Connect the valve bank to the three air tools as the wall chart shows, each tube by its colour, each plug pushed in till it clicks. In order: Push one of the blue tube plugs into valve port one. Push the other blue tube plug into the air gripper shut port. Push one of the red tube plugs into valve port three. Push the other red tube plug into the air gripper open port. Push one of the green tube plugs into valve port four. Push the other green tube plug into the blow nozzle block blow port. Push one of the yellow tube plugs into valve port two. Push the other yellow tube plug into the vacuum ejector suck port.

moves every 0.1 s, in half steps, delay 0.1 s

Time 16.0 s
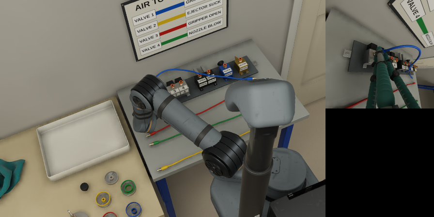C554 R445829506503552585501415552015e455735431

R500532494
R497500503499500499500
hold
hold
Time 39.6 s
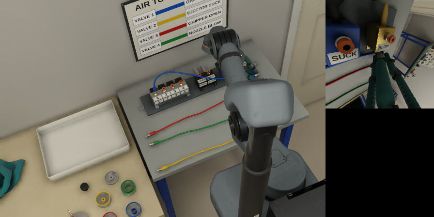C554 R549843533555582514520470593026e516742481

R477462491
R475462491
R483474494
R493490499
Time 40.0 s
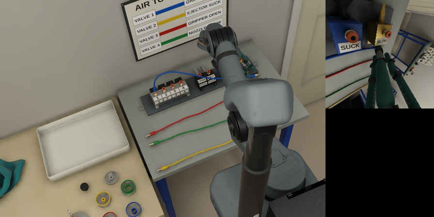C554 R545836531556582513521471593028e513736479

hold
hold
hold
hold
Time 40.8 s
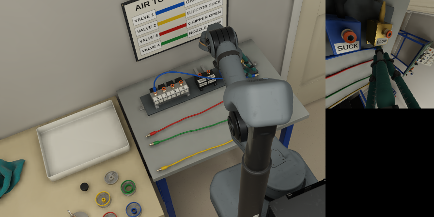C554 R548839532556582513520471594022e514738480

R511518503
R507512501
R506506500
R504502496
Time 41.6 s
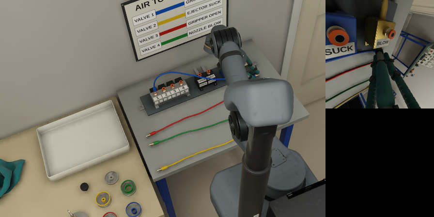C554 R552843531555582513519471594022e517740481

R504504487
R504506490
R503506494
R501504496
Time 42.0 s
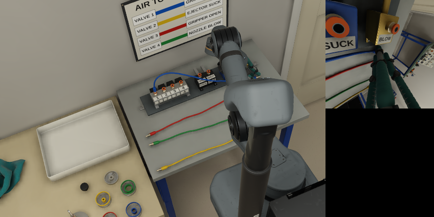C554 R552844529556582513519472594022e517739481

hold
hold
R500500500
hold
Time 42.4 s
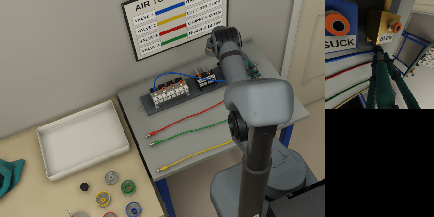C554 R553844528556582513519472594022e517739480

hold
hold
R497502500500504500500
R493504499500506500500
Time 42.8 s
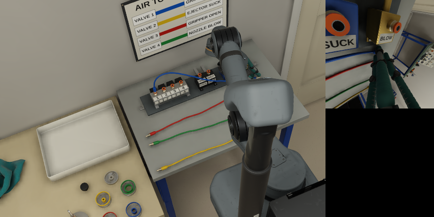C554 R552844528556582513521472594022e517739481

hold
R497504500
hold
R500502500501500499490
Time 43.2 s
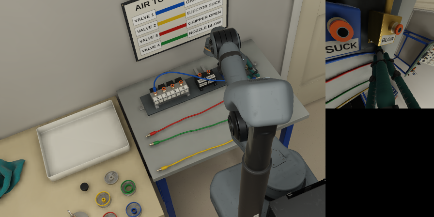C554 R552845528556582512522472593021e516740481

hold
hold
hold
hold
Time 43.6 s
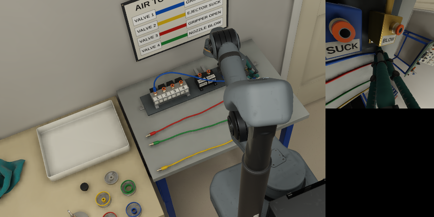C554 R551845528556582512522471593016e516741481

R500500500499500501494
hold
R500500500500500500500
hold
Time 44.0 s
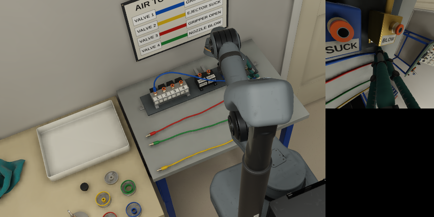C554 R552845528556582512522472593016e516741481

hold
R492468497500502503490
R484438496501504507500
R477434494500508517500
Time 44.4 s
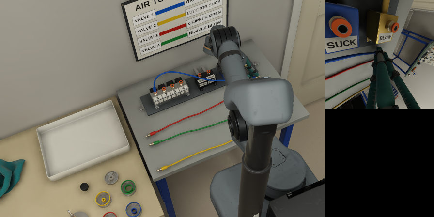C554 R550841528555583512523471593015e516738480

R477448494500514528500
R477462497500518534500
R477468497500518534500
R475472497500518534500
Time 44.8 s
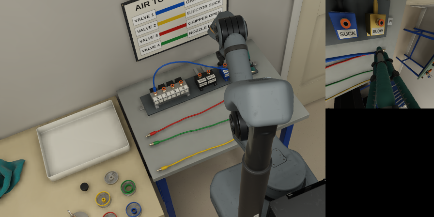C554 R545829527536593508540478589015e523722477

R475472497501518535500
R475474497503518534500
R475476497504520533500
R472480497504520533500
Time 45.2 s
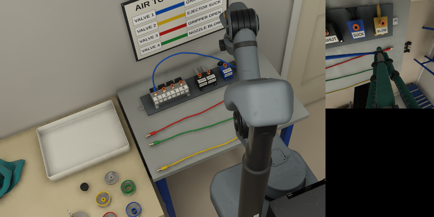C554 R540824526516599506554486583015e528716475

R470480496505518534500
R469482497505518534500
R469484494507520533500
R467486496507520533500
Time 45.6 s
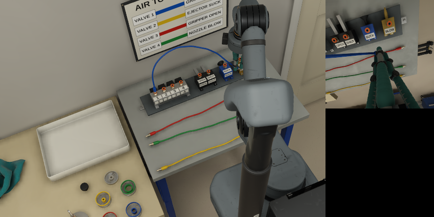C554 R533820525493599510567497574015e535710472

R467486496510520533500
R469490497510520533500
R469492497511520531500
R467492498511520531500
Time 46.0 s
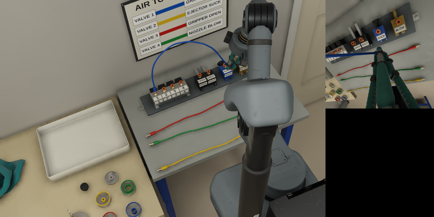C554 R526817524473594519577509563015e540706469

R467494498513520530500
R467496498514520531500
R469500500515518530500e503518486
R469502503517518528500
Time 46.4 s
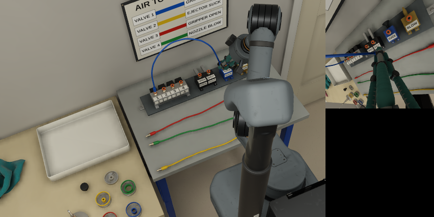C554 R518816523454582535582523552015e543707466

R469502503517518528500
R470506504515518527500
R470510507517518526500
R465516515517514523500
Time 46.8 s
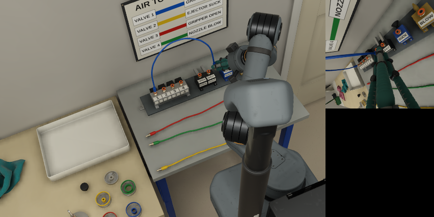C554 R511818524445566551583535544015e543715465

R463518525514510517500
R470520527507506510500
R481518524
R491508514
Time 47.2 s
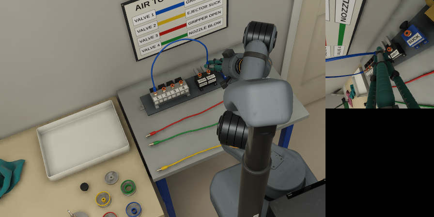C554 R505821529442557558582539543015e541723467

hold
hold
R499500499
hold
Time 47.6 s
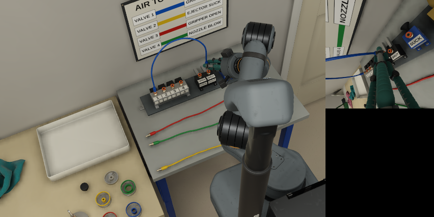C554 R504822530442557558582539542015e540724468

hold
hold
R503504500
R506508500
R508508500
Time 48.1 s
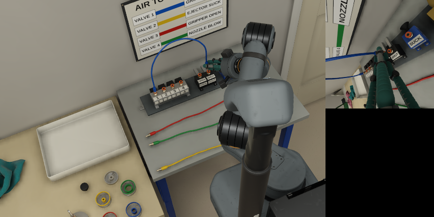C554 R505823530442557558582539543015e540725468

R508508500
R506510500
R503510500
R501510501
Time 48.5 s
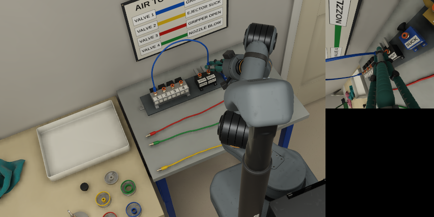C554 R506825530442557558582539543015e542726469

R500510500
R500512500
R500512500
R500510500
